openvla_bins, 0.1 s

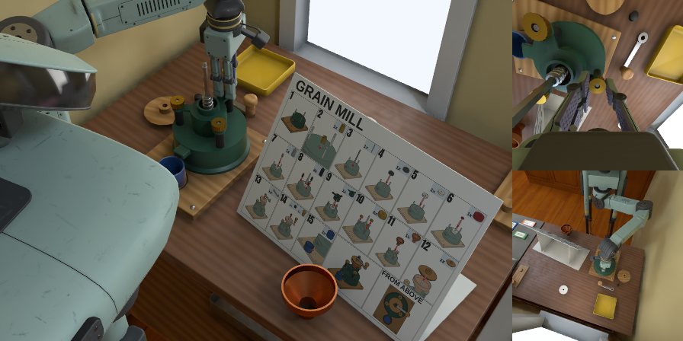R -57 -174 1340, 1 68 73, 36 -68 64, 26. Base. Camera 1004, -1 -68 -73

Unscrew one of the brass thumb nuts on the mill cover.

128 128 128 128 96 96 37 128 128 128
